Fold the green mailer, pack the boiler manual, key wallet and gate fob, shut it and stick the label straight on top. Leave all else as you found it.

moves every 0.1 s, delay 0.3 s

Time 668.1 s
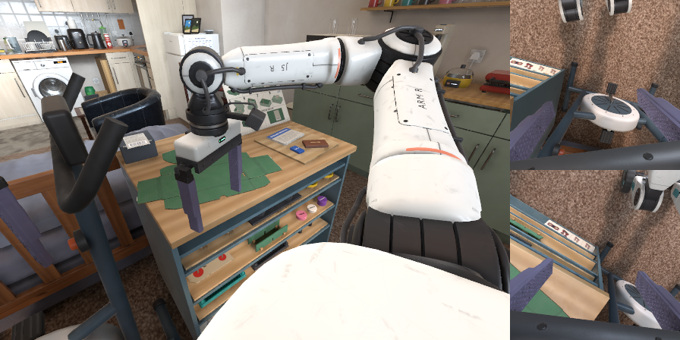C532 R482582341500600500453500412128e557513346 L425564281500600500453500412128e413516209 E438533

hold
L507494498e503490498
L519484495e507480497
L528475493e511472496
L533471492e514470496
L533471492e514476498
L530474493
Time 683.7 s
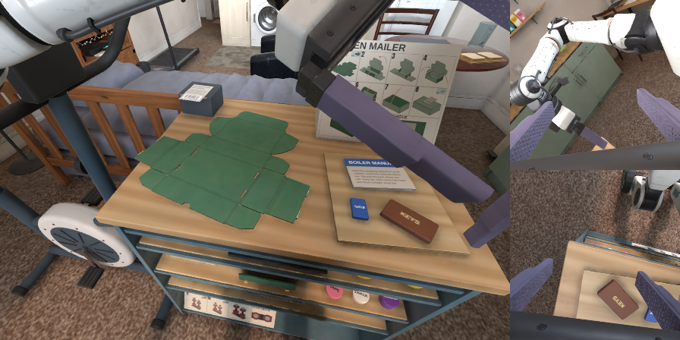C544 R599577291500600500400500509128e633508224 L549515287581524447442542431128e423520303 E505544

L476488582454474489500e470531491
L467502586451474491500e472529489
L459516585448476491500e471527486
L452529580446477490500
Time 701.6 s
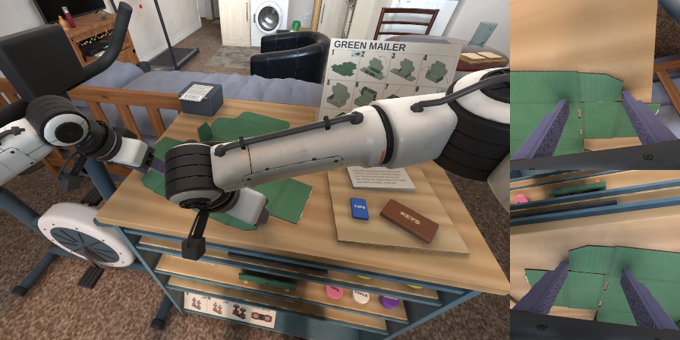C544 R496604327520587546411496546081e557529296 L440604356519587546405504531081e380563270 E505544

R490486505 L512489495
R496494501 L505497498
R504504497 L497506502
R509511496 L492513504
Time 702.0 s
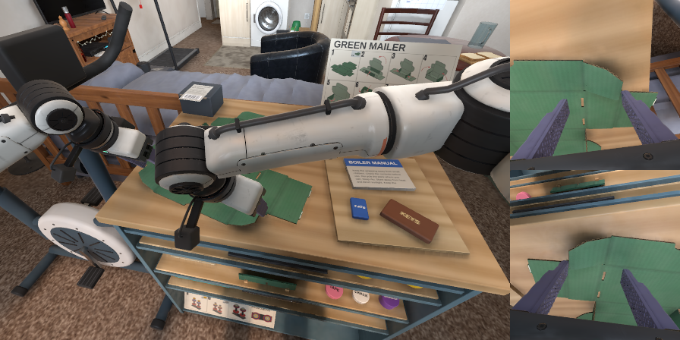C544 R495598328520587546411496546082e556526296 L441598356518586547405504531081e380562272 E505544

R509514497e509503501 L492514504
R504514498 L496513502
R499511500 L501511500
R495506502 L505506498
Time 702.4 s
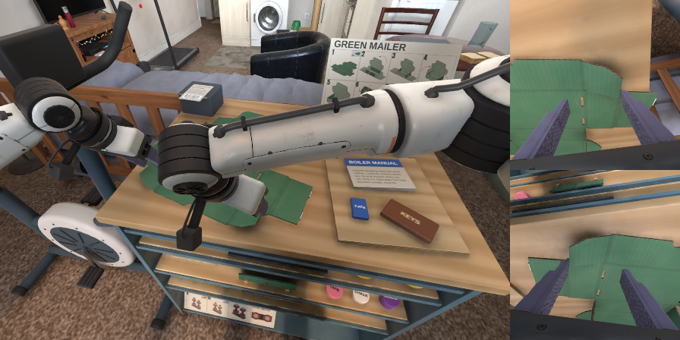C544 R497600327518587547411494545080e559527296 L440600357520587546405506531080e380562270 E505544

R492500504 L507501496
R492493504 L508494496
R490487504 L511488495
R488484505502499504500 L513486494499501496500
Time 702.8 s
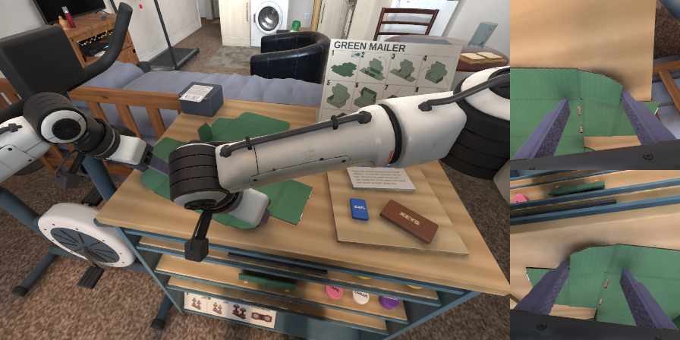C544 R496604327518587546411495545081e557529296 L440604357520586546405506531080e380564270 E505544

R487484506503499506484 L514487493497502493485
R486486506504499508500 L514488493496503491500
R489488506505500509470 L512489493496504491470
R490490505505500510500 L510491493497504490500
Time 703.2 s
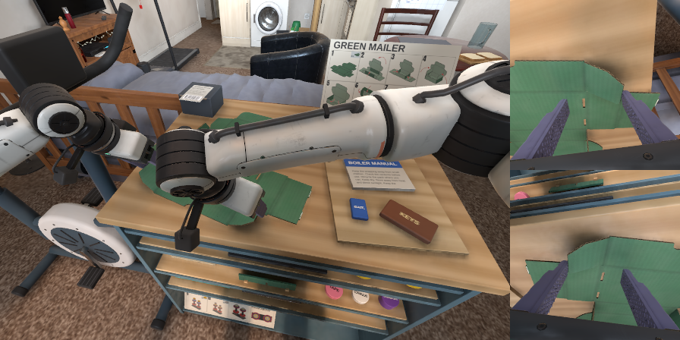C544 R495599328519586547411495546082e556527296 L442598356520586547405506531081e380563271 E505544

R489495506505500511500 L511495493496504489500
R486501508505500511500e507502500 L514501492495504489500
R483505509505500510500e502505501 L517505491496504490500e498504495
R483511508504500508500 L517512491497504491500e498504494
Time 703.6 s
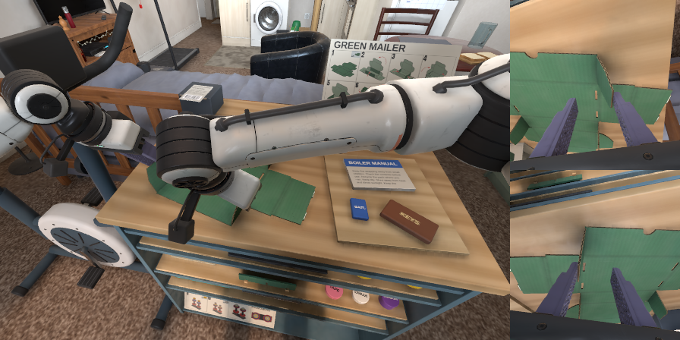C544 R489594331506585553413478544050e560527296 L448594352536584540409522536050e379562270 E505544

R486517506503500507500 L514517492497503493500
R491518504502499505500 L509519494497502495500
R495516503502499503500 L505516497
R498509501 L502510499499501499500
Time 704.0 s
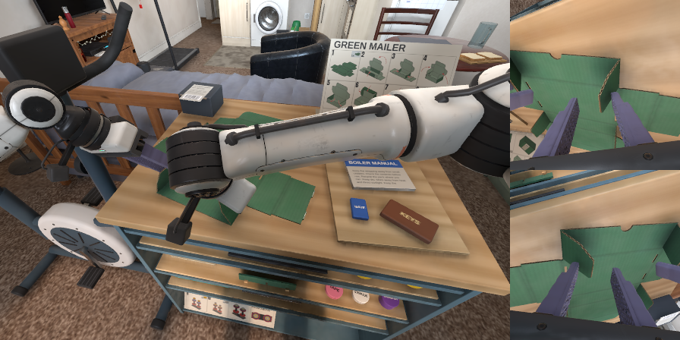C544 R482597335494581559417463542050e560530296 L455597348550580532416537539050e379564268 E505544

R499503500499500500514 L501502500499500500514
R500489499498500497500 L500487501500499502500
R503472497497500495494e496479498 L499471503502498506521
R511465491496500493500 L499463513505497511500
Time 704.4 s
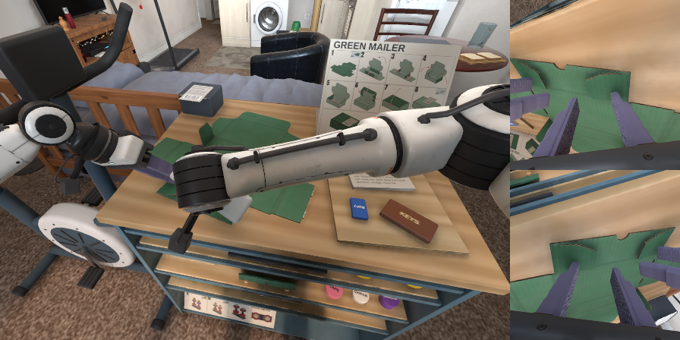C543 R480601336491579561418459541050e560533296 L456601347553579530418540540050e379566267 E505544

R517470481494500491460 L502467525507496514508
R513480469491499492460 L516482532507499516500
R505491458488498495460 L529499533507503516505
R499507457488498498470e495500500 L532515530507504514500
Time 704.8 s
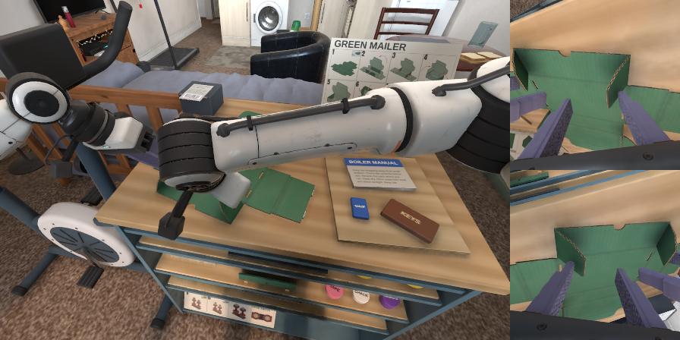C544 R483589332498583556415469543062e559523295 L456588351542583536412528539079e384561277 E505544

R496520464490499500500 L526526523506503511500
R494525477493499501500 L515530513503502506500
R496523490496499501500 L505528504
R498514497 L500518500
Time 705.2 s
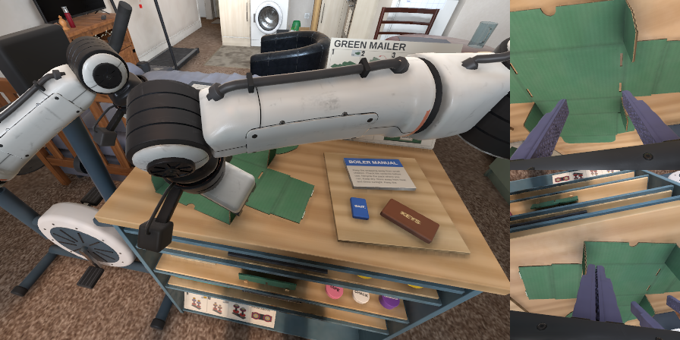C544 R485588315502590543412481544000e558523295 L468590364524587543410504543084e400562291 E505544

hold
hold
R500500500
R501501501 L500502500
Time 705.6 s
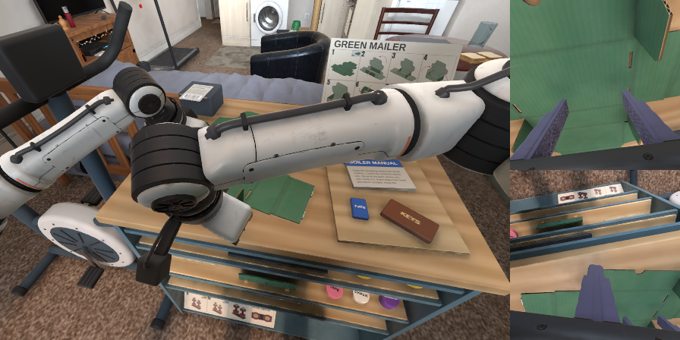C544 R483596311501593538412483544000e557527295 L470599367522587544410500544084e401565290 E505544

R504504504 L502508501
R508506508 L503514501
R508506509 L502515500
R505504509 L500512498
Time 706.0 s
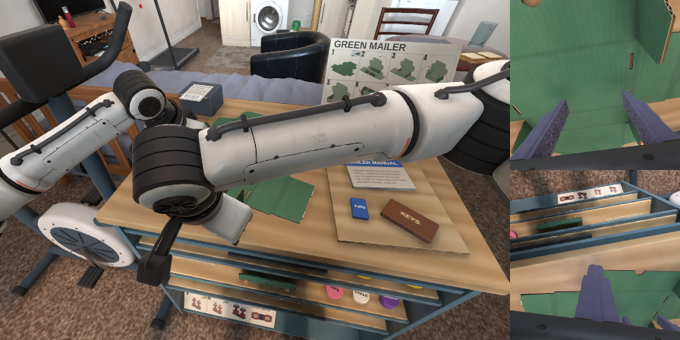C544 R484596312501593538412482544000e558528296 L471601367522587545410500544084e401565290 E505544

R504501509 L499510497
R505499510 L499513497
R505495510
R505491511 L499514496
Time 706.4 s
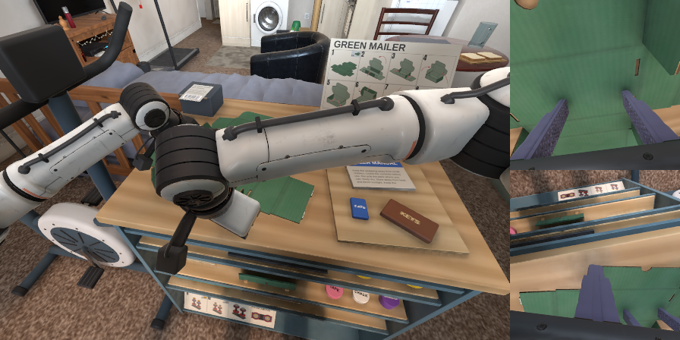C544 R487598316501593538412482544000e561529296 L471604367523586546410500544084e401567289 E505544

R506489515500500499500
R509487518
R511488523 L498514496
R512491525
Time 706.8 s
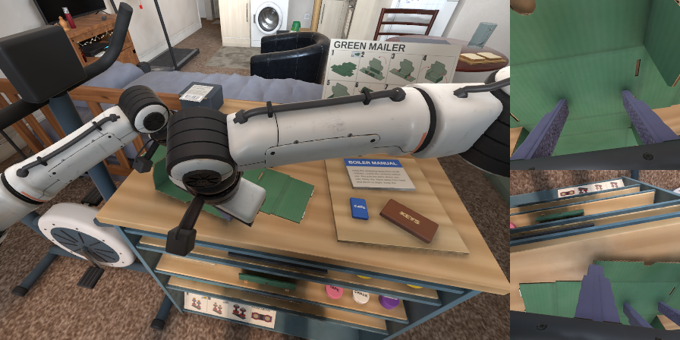C543 R488595320500593537412483544000e563528296 L471604367523585547410500544084e400568289 E505544

R513496526e510497499
R514501527e510498499
R513505526e509500499
R512508524e506505500
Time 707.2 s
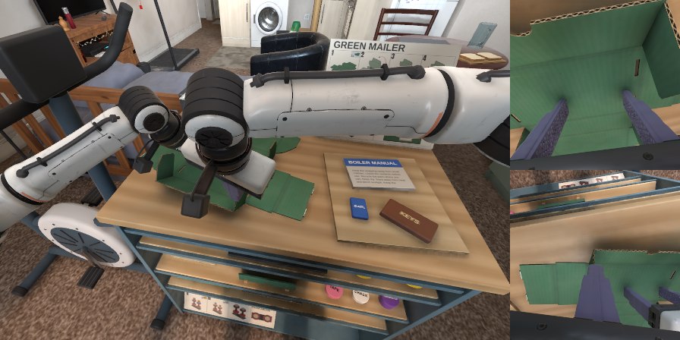C543 R493590329500593538412483544000e567526296 L471605367523585547410500544084e400568289 E505544

R511510520e505505500
R509512516e505506500
R506513511
R503511505
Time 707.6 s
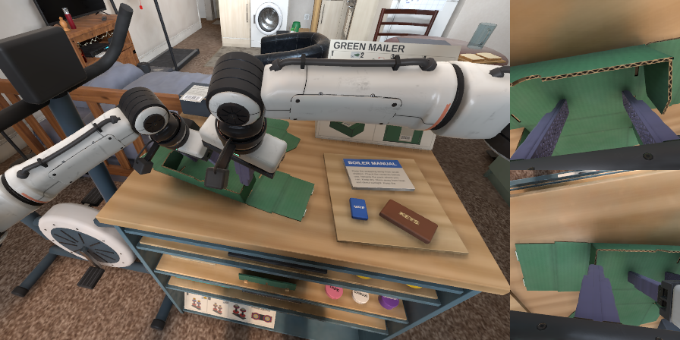C543 R497590338500592538412482544000e570526295 L471605367523585547410500544084e400568289 E505544

R498499495
R496487489
R502480505
R512481524
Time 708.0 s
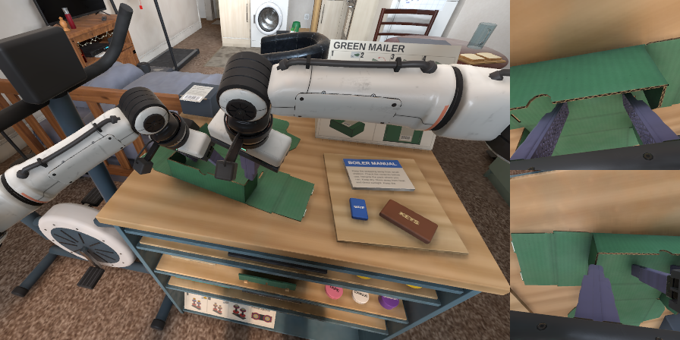C543 R499591341501592538412482544000e571527295 L471605367523585547410500544084e400568289 E505544

R519490537
R521498543e505501499
R522502545e501502500
R521504545e499505500
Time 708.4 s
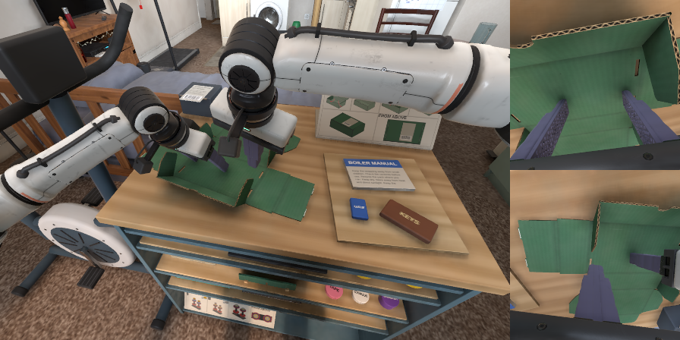C544 R502583345501593538412483544000e571524295 L471605367523585547410500544084e400568289 E505544

R520510544501500501500e496510502
R519516543e493513502
R518522540e489515502
R514527533501500501500
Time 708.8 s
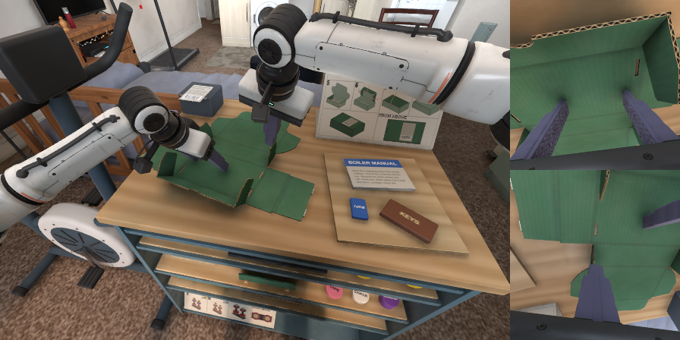C544 R512584365501593537412483544000e572525295 L471605367523585547410500544084e400568289 E505544

R506528517
R499525503
R495513495
R495502492
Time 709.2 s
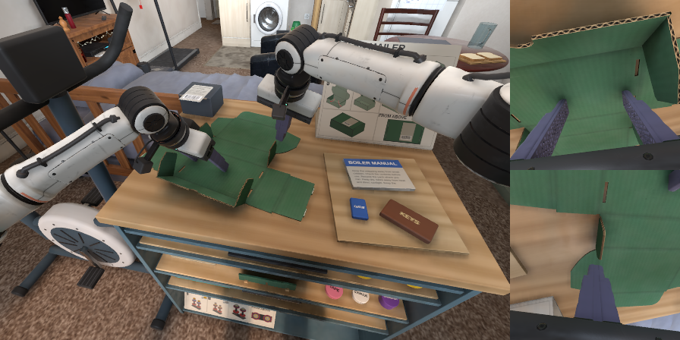C544 R519595380499593537412481544000e566534296 L471605367523585547410500544084e400568289 E505544

R495495491
R493494488
R491492487
R490491486498499501500
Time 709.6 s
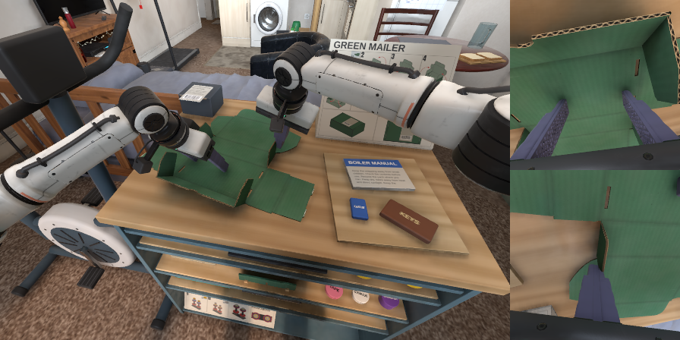C544 R518597378499592539412481544000e569535296 L471605367523585547410500544084e400568289 E505544

R489490484496498502500 L498514498498499501500
R488491482495498502500
R487494479495499502500e502491499
R487498478495499503500e503495500
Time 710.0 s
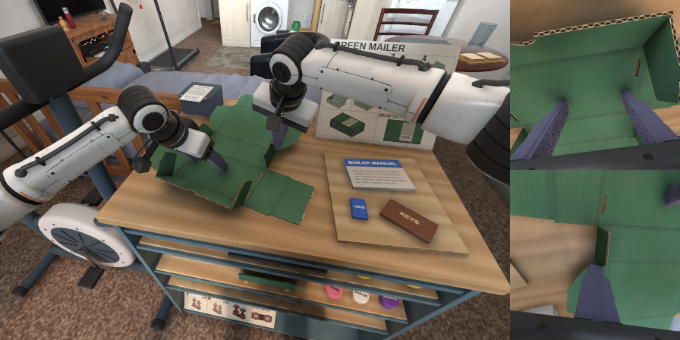C544 R516593373499592538412481544000e571533296 L471605366523586546411500545084e400568289 E505544

R487502477494498503500e503500500
R487507477494498502500
R489511479
R491514482
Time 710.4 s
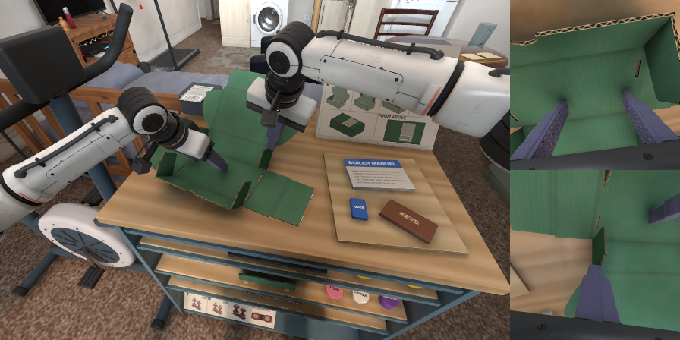C543 R512590366496594534412480544000e572530295 L471605366524585546411500545084e400568289 E505544

R494515487
R497514493 L499512500497498501496
R500511497 L499504500
L499492500498499501487
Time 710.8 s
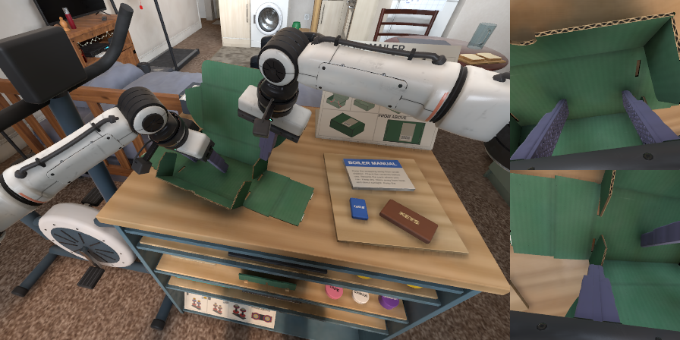C543 R507592357493595531412480543000e574531295 L471605367524585547411500545084e400568289 E505544

L500473501
L500457502499497499496
L492461498496486493500
L483471493494474487500e490491497
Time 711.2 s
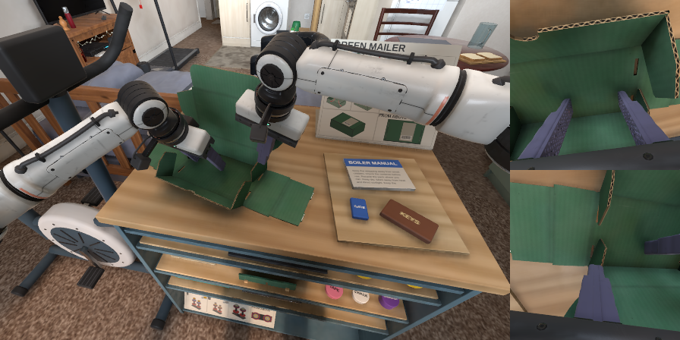C544 R506592355493595531412480543000e574531295 L471599366523586545410500545071e401565290 E505544

L478481490493467484500
L477488488492465482500
L476492487492464481500
L475491488492464481500
